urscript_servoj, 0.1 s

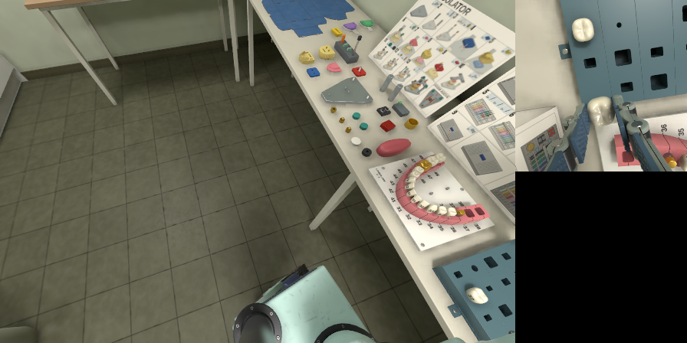R joints -8 38 -22 84 16 60 80, 589 -61 109, 1 1 -100, -99 13 0, 30. Torso joints 345. Base. Camera -47 192 614, 24 43 -87, 87 -49 0
servoj([-0.1474, 0.6717, -0.3876, 1.4662, 0.2811, 1.0537, 1.3945])
rq_move(199)
set_torso([0.345])
set_base([0.000, 0.000, 0.0000])

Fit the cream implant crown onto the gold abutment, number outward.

servoj([-0.1869, 0.5948, -0.3165, 1.5421, 0.2027, 1.0369, 1.1660])
rq_move(214)
set_base([0.000, 0.000, -0.0002])
